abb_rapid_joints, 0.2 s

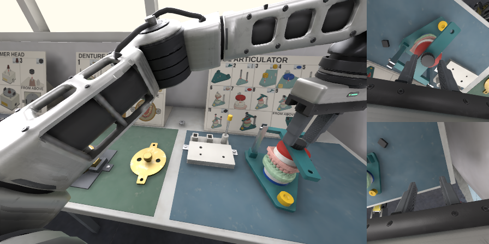R joints 120 60 -98 90 105 -109 21, 436 -345 160, 0 0 -100, 17 -98 0, 44. L joints 112 -8 -85 66 109 -100 -71, 405 -110 147, 0 0 -100, -54 84 0, 40. Torso joints 235. Base. Camera 121 36 326, 75 33 -57, 40 -91 0
T_ROB_R: MoveAbsJ [120.5,59.9,-97.6,89.7,105.5,-108.7,21.4], vmax, fine, tool0;
T_ROB_R: g_MoveTo 44.5;
T_ROB_L: MoveAbsJ [111.7,-8.1,-85.0,65.6,109.1,-100.1,-70.9], vmax, fine, tool0;
T_ROB_L: g_MoveTo 40.4;
Set_torso [235.4];
Set_base [0.0,0.0,0.0];

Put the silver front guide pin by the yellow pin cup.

T_ROB_R: MoveAbsJ [117.7,57.8,-96.1,89.9,105.0,-107.2,8.7], vmax, fine, tool0;
T_ROB_L: MoveAbsJ [112.8,-4.5,-83.9,65.4,109.3,-102.7,-71.5], vmax, fine, tool0;
T_ROB_L: g_MoveTo 37.4;
Set_base [0.1,0.1,0.0];
